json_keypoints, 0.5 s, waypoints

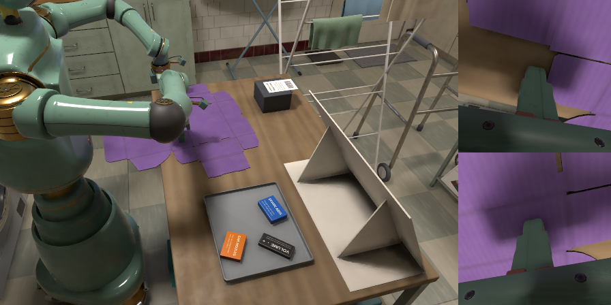R 442 -74 15, 1 0 -100, 1 -100 1, 0. L 440 197 12, 0 0 -100, -1 -100 0, 0. Base. Camera 324 -924 726, 24 70 -68, 95 -32 0
{"right": {"points": [441.3, -73.5, 134.8, 441.8, -64.1, 14.8, 442.1, -84.1, 14.9]}, "left": {"points": [439.5, 196.6, 132.0, 439.7, 187.0, 12.0, 439.9, 207.0, 12.0]}, "base": [0.0, 0.0, 0.000]}

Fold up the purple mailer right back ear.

{"right": {"points": [440.7, -72.3, 129.3, 440.9, -62.5, 9.3, 440.9, -82.5, 9.4]}, "left": {"points": [439.6, 197.8, 141.9, 439.8, 176.1, 23.4, 440.0, 196.0, 21.5]}, "base": [0.0, 0.1, 0.000]}
